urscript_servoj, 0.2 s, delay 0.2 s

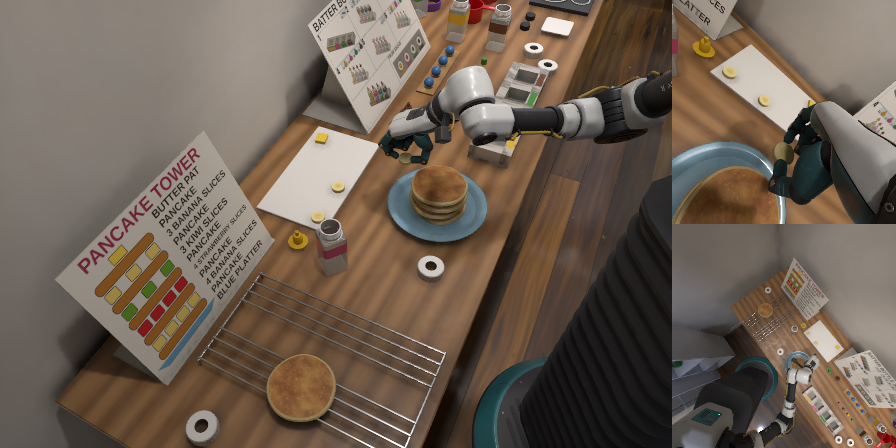R joints 0 34 110 11 -78 41, 440 -425 967, 1 -1 -100, 86 -50 1, 13, tips 17 27 107, 18 65 108, 7 43 72, -9 40 65, -21 39 58. Torso joints 455. Base. Camera 658 367 1760, -5 -63 -77, -99 13 -4
servoj([0.0066, 0.5912, 1.9202, 0.1874, -1.3637, 0.7070])
rq_move(221)
set_thumb([0.017, 0.027, 0.107])
set_index([0.018, 0.065, 0.108])
set_middle([0.007, 0.043, 0.072])
set_ring([-0.009, 0.040, 0.065])
set_little([-0.021, 0.039, 0.058])
set_torso([0.455])
set_base([0.000, 0.000, 0.0000])

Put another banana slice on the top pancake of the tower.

servoj([-0.1609, 0.5628, 2.0331, 0.1183, -1.3304, 0.7746])
rq_move(225)
set_thumb([0.017, 0.027, 0.106])
set_index([0.018, 0.063, 0.108])
set_ring([-0.009, 0.040, 0.064])
set_little([-0.021, 0.039, 0.059])
set_base([0.000, 0.000, -0.0001])
